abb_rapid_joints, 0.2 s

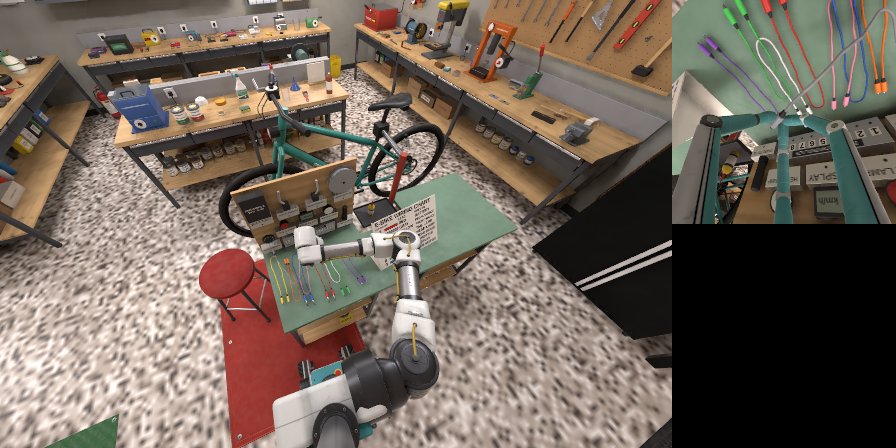R joints 77 33 -90 114 60 -100 41, 557 -121 195, 26 -25 -93, 77 64 5, 5, tips 0 -19 198, 3 1 200, -4 1 200. Torso joints 487. Base. Camera 12 -29 1166, 57 -17 -80, -30 -95 -1
MoveAbsJ [76.5,32.6,-89.8,113.6,60.0,-100.2,40.7], vmax, fine, tool0;
g_MoveTo 4.8;
Set_thumb [0.0,-18.6,198.1];
Set_index [3.4,1.5,199.6];
Set_middle [-4.1,0.8,199.8];
Set_torso [487.0];
Set_base [0.0,0.0,0.0];

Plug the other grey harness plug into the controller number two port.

MoveAbsJ [76.2,28.6,-94.1,117.3,54.5,-94.7,30.8], vmax, fine, tool0;
g_MoveTo 21.0;
Set_thumb [0.0,-2.0,193.0];
Set_index [-21.1,-12.1,186.6];
Set_middle [21.5,-12.3,186.8];
